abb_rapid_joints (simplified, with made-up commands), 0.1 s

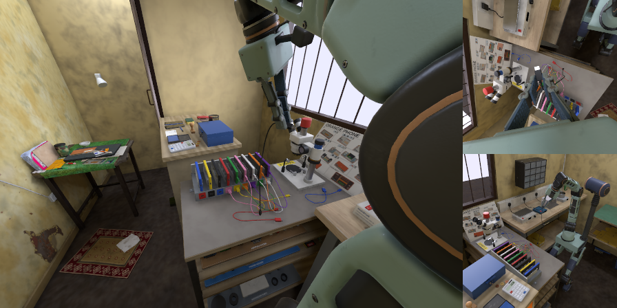R joints -23 -9 -21 75 -31 109 140, 332 -138 1283, 5 -43 -90, -51 77 -39, 15. Torso joints 228. Base. Camera 6 107 1391, 83 -27 -48, -31 -95 0
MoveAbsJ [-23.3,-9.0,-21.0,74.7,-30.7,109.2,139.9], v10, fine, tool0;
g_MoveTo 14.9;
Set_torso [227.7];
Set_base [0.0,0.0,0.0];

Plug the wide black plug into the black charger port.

g_MoveTo 0.0;
Set_base [0.1,0.0,0.0];
